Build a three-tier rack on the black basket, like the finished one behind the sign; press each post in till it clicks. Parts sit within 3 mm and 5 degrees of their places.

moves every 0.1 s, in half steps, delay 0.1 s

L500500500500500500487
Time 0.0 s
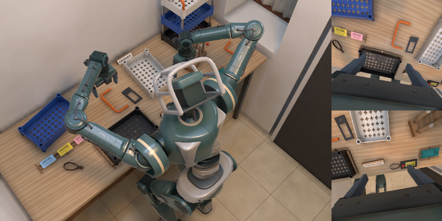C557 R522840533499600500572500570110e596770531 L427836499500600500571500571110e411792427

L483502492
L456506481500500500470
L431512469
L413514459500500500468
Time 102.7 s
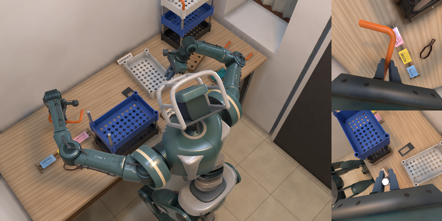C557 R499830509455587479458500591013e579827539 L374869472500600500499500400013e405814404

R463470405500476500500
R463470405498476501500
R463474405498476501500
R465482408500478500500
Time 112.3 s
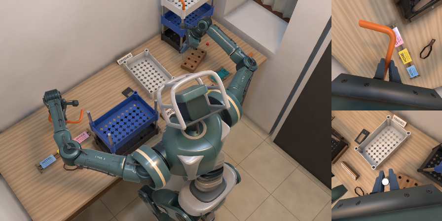C557 R518848572450587495490499599013e599830532 L374869472500600500499500400013e405815404

R433466422500480500500
R433468422498478501500e455500518
R435468423498478501500
R435466423500480500500
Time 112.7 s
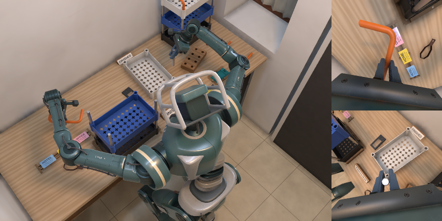C557 R503840555451586487474500597013e589831535 L374869472500600500499500400013e405814404

R435468421500480500500
R433468422500480500500
R435468423500480500500
R435468421500480500500
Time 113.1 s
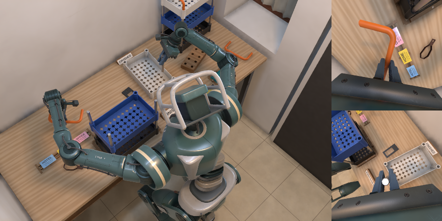C557 R489833538454587480460500592013e573830539 L374869472500600500499500400013e405814404

R435466421498478501500
R435466423498478501500
R435468423501480502500
R435470421501480502500e426466494
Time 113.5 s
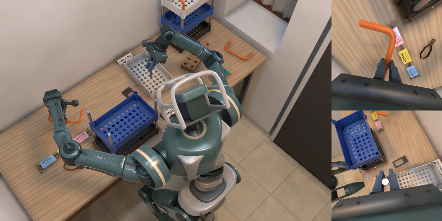C557 R475826521458587473446500584013e555827539 L374869472501600500499500400013e405814404

R436472422500480500500e432452492
R438478426500480500500
R451496441498484501500
R466512460498488501500
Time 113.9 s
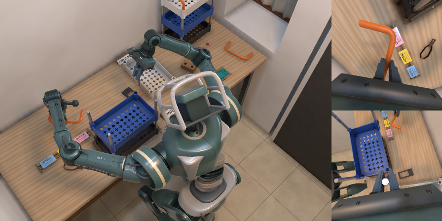C557 R462822505462587467434500575013e540820536 L374869472501600500499500400013e405815404

R485520481
R496514493
R500506500
hold
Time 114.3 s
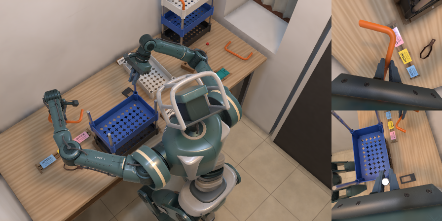C557 R460825502463586466432500574013e539822536 L374869472501600500499500400013e405815404

hold
R497514499
R495526496
R495532496
R498532497
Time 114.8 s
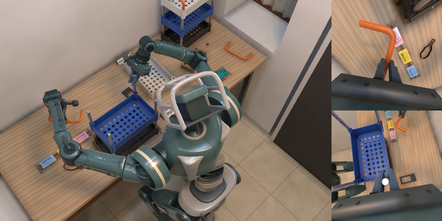C557 R459829502463586466433500574013e539824536 L374869472501600500499500400013e405815404

R500532500
R500536500
R499534498
R499534498
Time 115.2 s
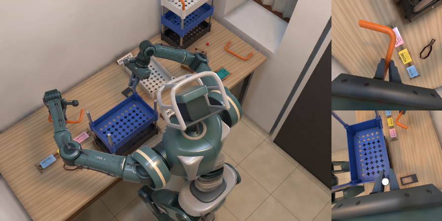C557 R459835502462586466433499574013e541828536 L374869472500600500499500400013e405815404

R499532498
R497524499
hold
hold
R499510498
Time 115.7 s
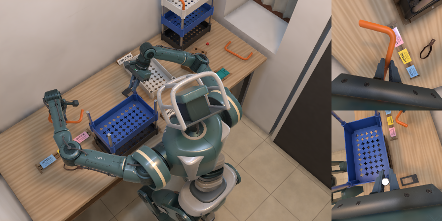C557 R459837502462586467433499574013e541829536 L374869472500600500499500400013e405815404

R499504498499500498514
R499502498
hold
hold
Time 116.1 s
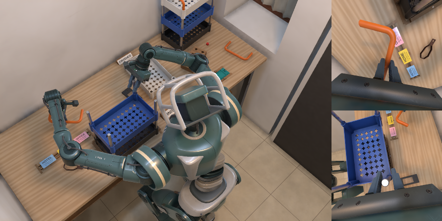C557 R459837502463587466433500574027e541829536 L374869472501600500499500400013e405815404

R500492500
R498470501
R498442501
R501426504502506499500
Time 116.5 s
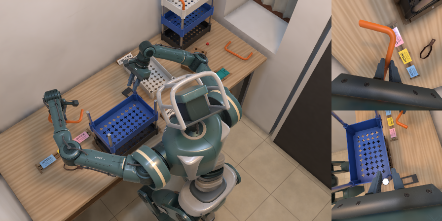C557 R458831502463586466433500574027e539825535 L374869472501600500499500400013e405815404

R500426514505514497500
R498450547507528493500
R496480580508542490500e513460506
R496506602507552486500
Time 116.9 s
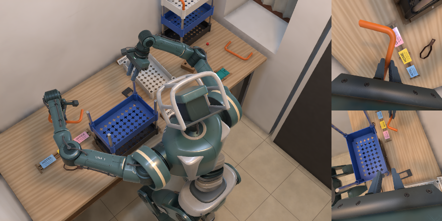C557 R458820511462590478449500586027e538815536 L374869472501600500499500400013e405814404

R496524609507556486500
R497540608506556484500
R498548602505556482500
R500558594503556483500
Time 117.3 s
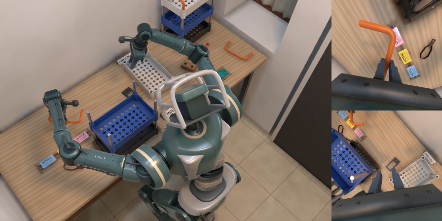C557 R457827535468595496488500599027e539813536 L374869472501600500499500400013e405814404

R499568585502556484500
R499580575499556484500
R501588562498556482503
R503594548496556483500
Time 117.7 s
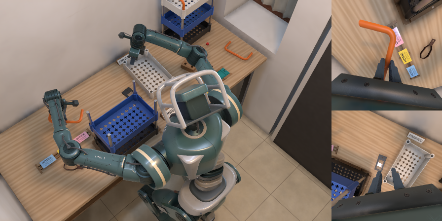C557 R458844551482598506531500595030e536817535 L374869472500600500499500400013e405814404

R504598538494556484500
R503604527491556487500
R501604516491554487500
R503592508491548489500e474530486
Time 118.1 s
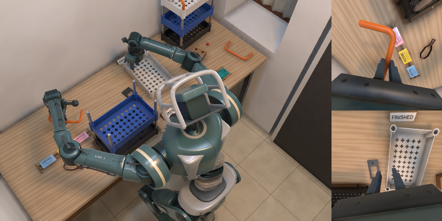C557 R458867558496600504567500574030e530825531 L374869472500600500499500400013e405814404

R502574503493538493500e481524489
R501546502495522496500e487516492
R500522500
hold
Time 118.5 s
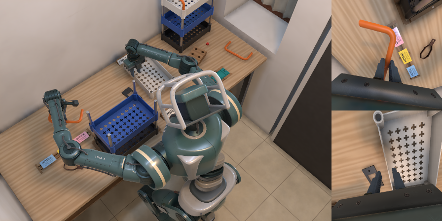C557 R459878558500600500580500560030e528829530 L374869472501600500499500400013e405814404

hold
hold
R511510488
R522522476501502502500
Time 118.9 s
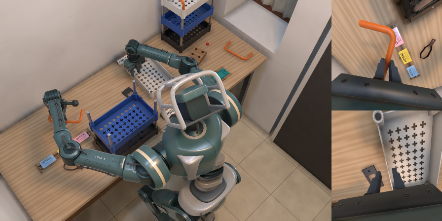C557 R459879557500600500580500561030e529830530 L374869472501600500499500400013e405815404

R525532476
R518536483500502500500
R508546490
R502552496
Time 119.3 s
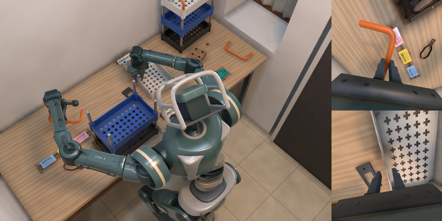C557 R463887553500600501581500559030e535836532 L374869472501600500499500400013e405815404

R500550500
R500538500
R500522500
hold
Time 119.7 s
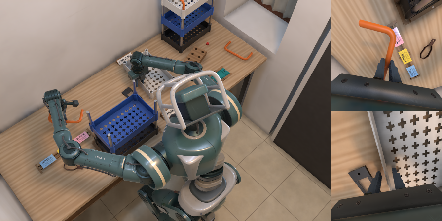C557 R463896553500600500581500559030e535839530 L374869472501600500499500400013e405815404

hold
R500500500500500500470
hold
hold
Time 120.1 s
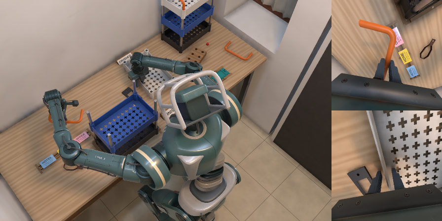C557 R463896553500600500581500559019e535839530 L374869472501600500499500400013e405815404

hold
hold
hold
hold
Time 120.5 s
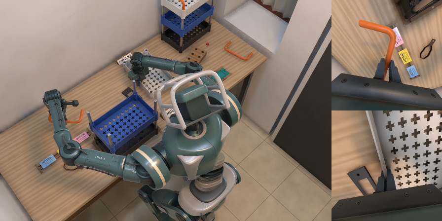C557 R463896553499600500581500559003e535839530 L374869472501600500499500400013e405815404

hold
R500472500
R503444501
R517432501e519468518
R539438501
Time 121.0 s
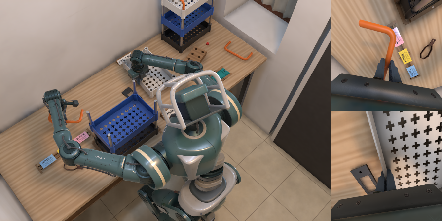C557 R464888553499600500581500559003e537836532 L374869472501600500499500400013e405815404

R569456502
R592474501
R604486501
R605490499
